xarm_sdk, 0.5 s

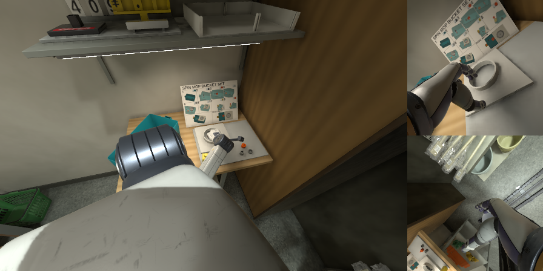R 304 -327 214, 33 86 -40, 19 -47 -86, 96, tips 15 -12 123, 21 106 124, 4 106 125, -13 107 122, -28 104 102. L 401 503 88, 6 23 -97, -25 -94 -24, 66, tips 15 -6 124, 24 -87 125, 6 -87 125, -10 -40 65, -22 -39 60. Base. Head 62 49. Camera 86 69 752, 31 58 -76, 88 -47 0
right.set_servo_cartesian([304.0, -327.3, 213.9, -115.0, -18.7, -12.4])
right.set_gripper_position(850)
right.move_thumb(15.0, -11.9, 123.1)
right.move_index(21.1, 105.6, 124.2)
right.move_middle(4.0, 106.2, 125.3)
right.move_ring(-12.5, 106.7, 121.6)
right.move_little(-28.1, 104.4, 102.2)
left.set_servo_cartesian([400.9, 502.6, 87.6, -166.1, 0.1, -14.9])
left.set_gripper_position(586)
left.move_thumb(15.2, -6.0, 124.3)
left.move_index(24.0, -87.2, 125.5)
left.move_middle(6.3, -87.1, 125.2)
left.move_ring(-10.2, -39.9, 65.5)
left.move_little(-21.7, -39.3, 59.5)
base.move(0.0, 0.0, 0.0)
head.move(62.0, 49.1)

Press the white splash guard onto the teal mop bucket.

right.set_servo_cartesian([304.2, -327.7, 213.9, -114.9, -18.7, -12.5])
left.set_servo_cartesian([407.4, 500.9, 69.1, -166.2, 0.0, -15.0])
left.set_gripper_position(590)
left.move_thumb(15.3, -5.2, 123.9)
left.move_index(23.8, -86.8, 125.2)
left.move_middle(6.2, -87.9, 125.0)
left.move_ring(-10.2, -39.9, 65.6)
left.move_little(-21.4, -39.4, 59.5)
head.move(61.9, 49.1)
